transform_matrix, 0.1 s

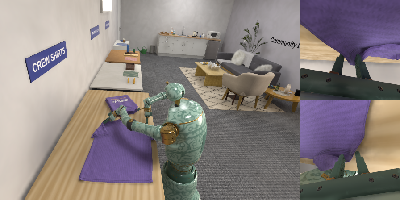R 411 -127 812, -19 38 -90, 40 -81 -43, 28. L 763 50 817, 66 36 -66, -36 92 14, 28. Base. Camera -51 1146 1781, 30 -83 -46, -92 -38 9
right matrix: 0.897 0.397 -0.194 0.411 0.442 -0.813 0.379 -0.127 -0.007 -0.426 -0.905 0.812; gripper: 0.028
left matrix: -0.657 -0.364 0.660 0.763 -0.148 0.921 0.361 0.050 -0.739 0.139 -0.659 0.817; gripper: 0.028
base: 0.000 0.000 0.000

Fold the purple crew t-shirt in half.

right matrix: 0.897 0.397 -0.193 0.413 0.442 -0.813 0.380 -0.129 -0.006 -0.426 -0.905 0.818
left matrix: -0.657 -0.364 0.660 0.763 -0.148 0.921 0.361 0.049 -0.739 0.139 -0.659 0.822
